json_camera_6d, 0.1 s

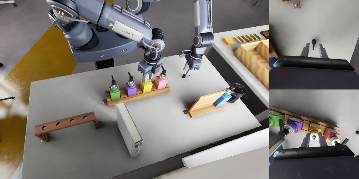R 66 -58 723, -6 56 83, 77 -50 39, 30. L 312 -110 864, -6 56 83, -11 -83 55, 32. Base. Camera 693, 5 -56 -83
{"right": {"position": [0.066, -0.058, 0.723], "rotation": [-0.633, -0.661, 0.403, 0.772, -0.501, 0.390], "gripper": 0.030}, "left": {"position": [0.312, -0.110, 0.864], "rotation": [-0.993, 0.057, -0.106, -0.106, -0.830, 0.548], "gripper": 0.032}, "base": [0.000, 0.000, 0.000]}

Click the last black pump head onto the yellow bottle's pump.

{"right": {"position": [0.066, -0.059, 0.723], "rotation": [-0.605, -0.679, 0.416, 0.794, -0.478, 0.376], "gripper": 0.024}, "left": {"position": [0.312, -0.110, 0.864], "rotation": [-0.993, 0.057, -0.106, -0.106, -0.830, 0.548], "gripper": 0.032}, "base": [0.000, 0.000, 0.000]}
